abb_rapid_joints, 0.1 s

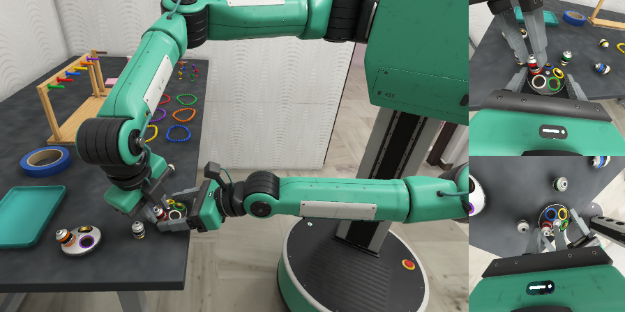R joints 89 47 -108 70 -78 90 112, 627 -419 48, -33 -1 -95, -95 1 33, 27. L joints 54 -19 -81 51 -127 17 -3, 590 -414 16, 32 -86 -40, -94 -35 1, 79. Torso joints 613. Camera 924 -87 471, -73 -39 -56, -50 87 4
T_ROB_R: MoveAbsJ [88.8,47.1,-108.0,70.2,-77.8,89.7,111.9], vmax, fine, tool0;
T_ROB_R: g_MoveTo 26.9;
T_ROB_L: MoveAbsJ [53.9,-18.8,-80.7,50.6,-126.9,17.3,-2.7], vmax, fine, tool0;
T_ROB_L: g_MoveTo 79.2;
Set_torso [613.2];

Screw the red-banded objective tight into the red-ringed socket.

T_ROB_R: MoveAbsJ [87.6,47.2,-106.1,69.8,-78.7,90.6,84.2], vmax, fine, tool0;
T_ROB_R: g_MoveTo 35.9;
T_ROB_L: MoveAbsJ [53.9,-18.8,-80.9,50.5,-126.7,17.1,-2.8], vmax, fine, tool0;
T_ROB_L: g_MoveTo 69.7;
